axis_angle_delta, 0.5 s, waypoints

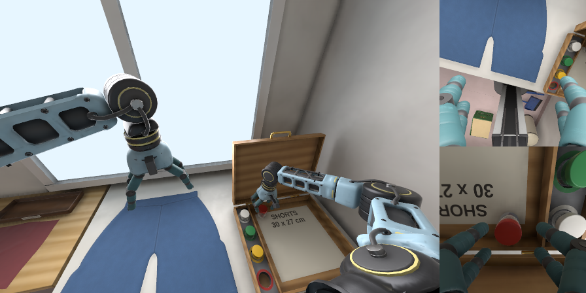R 426 -415 93, 0 0 -100, 26 97 0, 57, tips 19 -37 131, 19 37 131, -19 37 131, -19 -37 131. L 411 -15 440, 0 0 -100, 0 -100 0, 112, tips 19 66 131, 19 -66 131, -19 -66 131, -19 66 131. Base. Head -26 34. Camera 133 -41 729, 74 -36 -56, -43 -90 0

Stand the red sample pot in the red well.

right position: -0.1 -0.6 -3.2; rotation: -0.10 0.79 -0.60 0.1; gripper: 5.8; thumb: 0.0 0.0 0.0; index: 0.0 0.1 0.0; middle: 0.0 0.0 0.0; ring: 0.0 0.0 0.1
left position: 0.0 0.0 0.0
